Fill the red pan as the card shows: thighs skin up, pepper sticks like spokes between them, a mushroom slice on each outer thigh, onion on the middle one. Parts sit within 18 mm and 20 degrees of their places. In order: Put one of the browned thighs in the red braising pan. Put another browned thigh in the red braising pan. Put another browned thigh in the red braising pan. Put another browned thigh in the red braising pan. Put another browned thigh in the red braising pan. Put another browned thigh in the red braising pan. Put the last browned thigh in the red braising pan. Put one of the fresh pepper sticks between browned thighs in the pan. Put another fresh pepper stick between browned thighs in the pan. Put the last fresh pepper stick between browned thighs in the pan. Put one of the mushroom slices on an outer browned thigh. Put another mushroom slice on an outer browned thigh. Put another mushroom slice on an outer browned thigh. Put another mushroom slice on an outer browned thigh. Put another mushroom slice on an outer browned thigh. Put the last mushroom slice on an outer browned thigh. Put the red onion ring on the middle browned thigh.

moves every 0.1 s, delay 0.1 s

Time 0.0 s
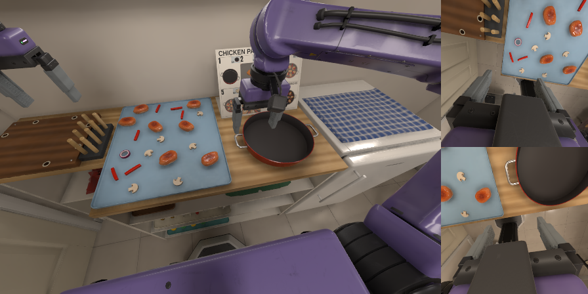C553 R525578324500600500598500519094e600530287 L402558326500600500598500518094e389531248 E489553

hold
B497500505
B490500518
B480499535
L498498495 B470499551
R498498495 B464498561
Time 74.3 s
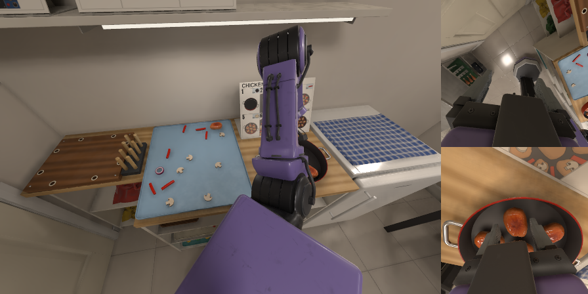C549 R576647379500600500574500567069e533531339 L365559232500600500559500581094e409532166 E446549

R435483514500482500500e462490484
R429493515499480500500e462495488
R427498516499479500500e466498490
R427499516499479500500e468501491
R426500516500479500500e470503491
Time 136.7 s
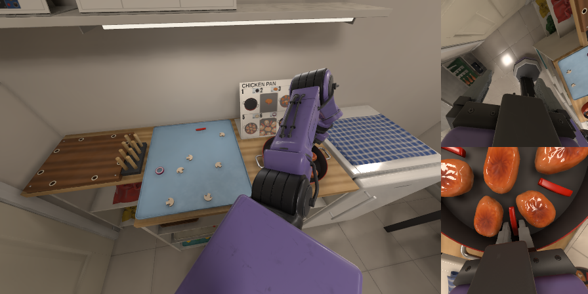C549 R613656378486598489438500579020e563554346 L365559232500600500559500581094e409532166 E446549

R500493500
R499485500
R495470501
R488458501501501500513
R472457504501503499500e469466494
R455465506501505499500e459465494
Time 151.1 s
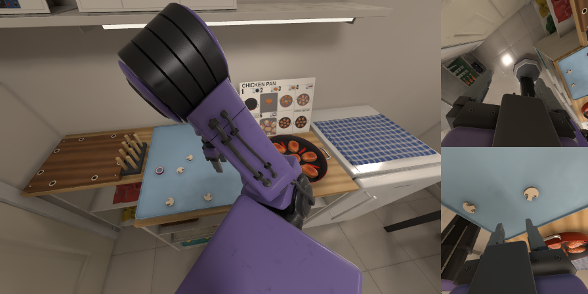C549 R502638339527595486531505595047e490522295 L365559232500600500559500581094e409532166 E446549

R477501444498500498500e526482491
R478505445498500498500e522486499
R481512453e511494507
R485521464e499502514
R490523478499500500500e492507519
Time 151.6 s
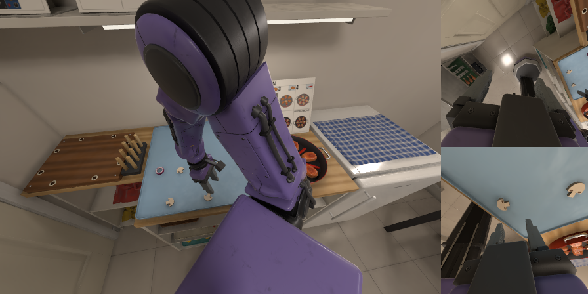C549 R493642317531594484531506595047e497516292 L365559232500600500559500581094e409532166 E446549

R494521489e492508520
R497514496
hold
hold
hold
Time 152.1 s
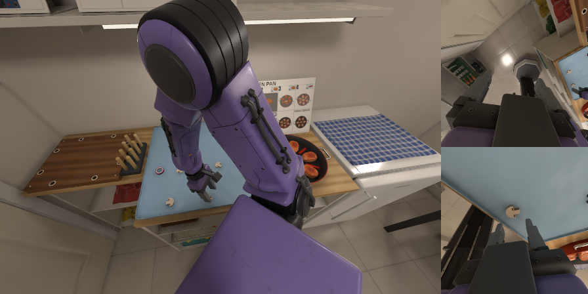C549 R492648313531594484531506595047e495519297 L365559232500600500559500581094e409532166 E446549

hold
hold
R499504500500500500495
R497509500
R496515500
R496518500
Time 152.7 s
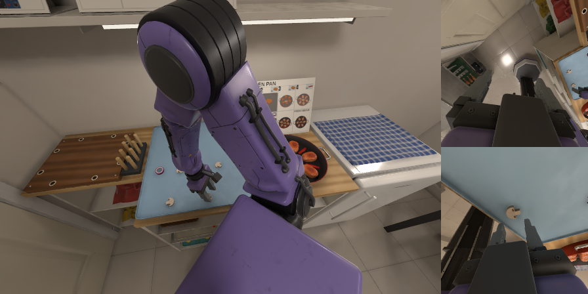C549 R491649313531594484531506595042e493520298 L365559232500600500559500581094e409532166 E446549

R497516501
R499512501
R500507500
R500504500
hold
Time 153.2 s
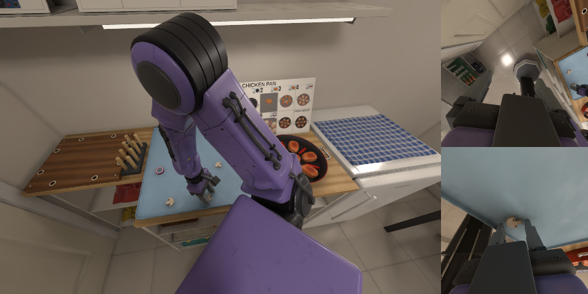C549 R491654314531594484531506595042e490523301 L365559232500600500559500581094e409532166 E446549

hold
R500500500
R500500500500500500485
hold
hold
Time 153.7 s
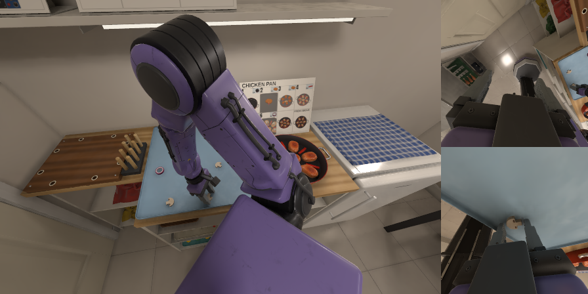C549 R490655314531594484531506595031e489524301 L365559232500600500559500581094e409532166 E446549

hold
R500497500
R500491500500500500496
R501479501
R504465504
R510459514500498500500
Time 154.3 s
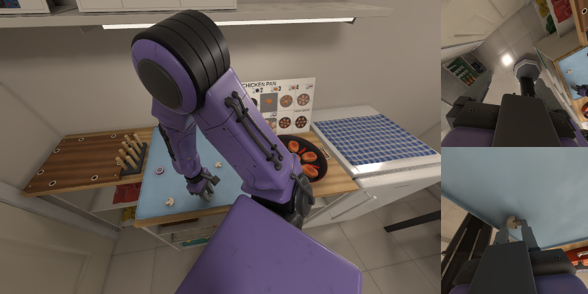C549 R490651314531594484531506595030e494520298 L365559232500600500559500581094e409532166 E446549

R519460529500495500500
R528471543500493499500
R535483554501492499500
R539493559501492499500
R541498560502491499500
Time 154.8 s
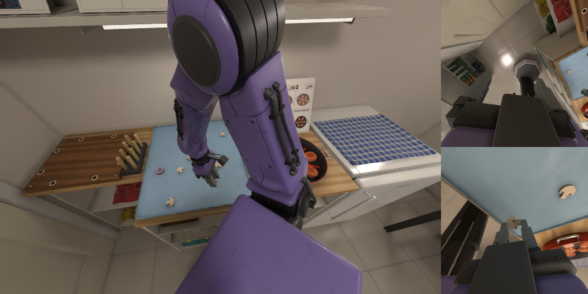C549 R499638328531594486524506597029e505514300 L365559232500600500559500581094e409532166 E446549

R544500558502490499500
R549500554503490499500
R555500548503490499500
R560500541503490499500
R564500533502489499500
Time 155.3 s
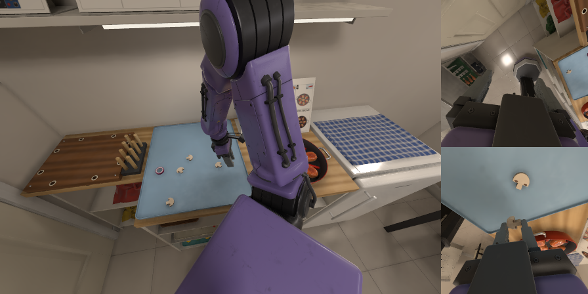C549 R516638348533594491513505599029e510515309 L365559232500600500559500581094e409532166 E446549

R567500525502489499500
R570500517502490499500
R572500510502490499500
R572500504502491499500
R571500502502491499500e523499506
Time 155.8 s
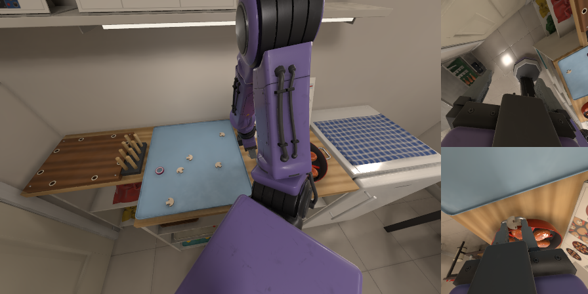C549 R546638358533594499497502600029e524514316 L365559232500600500559500581094e409532166 E446549

R566502501502492499500e518502508
R558505500501493499500e517504511
R544508500501494499500
R529510500
R516510500
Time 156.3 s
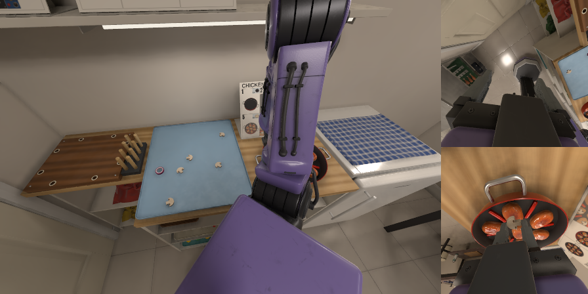C549 R569640358533594504488501599029e531516320 L365559232500600500559500581094e409532166 E446549

hold
hold
hold
hold
hold
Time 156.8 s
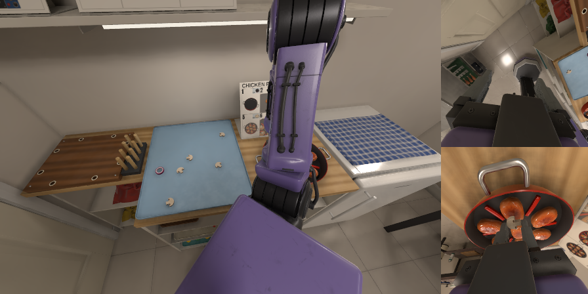C549 R572642358534594504486500599029e532517322 L365559232500600500559500581094e409532166 E446549

R501503500
R501507500500501500500
R501511500500502500500
R501513500
R501512500
R500509500
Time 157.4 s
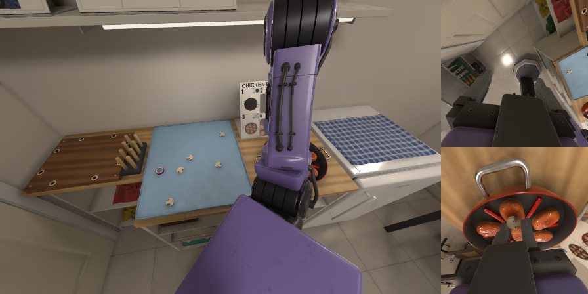C549 R572645358534594504488500599029e531519326 L365559232500600500559500581094e409532166 E446549

R500506500
R500503500500500500514
hold
hold
hold
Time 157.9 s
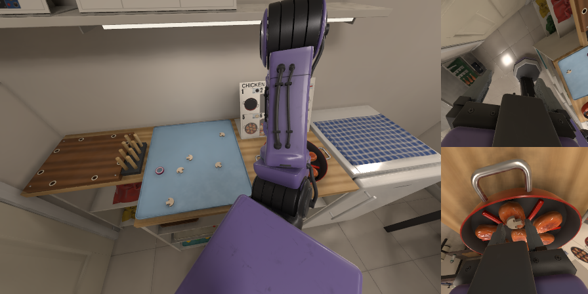C549 R572648359534594504488500599043e531520327 L365559232500600500559500581094e409532166 E446549

R500499500
R499494500
R496487499500501500510
R485478498500505501500
R470473495500509502500e489482469
R452477493500514504500e478485471
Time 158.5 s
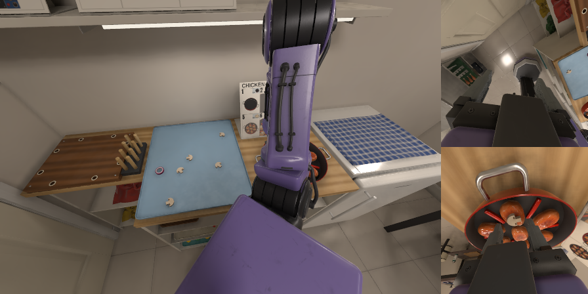C549 R568642358533594502492500600053e529516321 L365559232500600500559500581094e409532166 E446549

R438486491500517505500
R429494490500520505500
R425499490500521506500
R425501489500521506500
R425501488500521506500
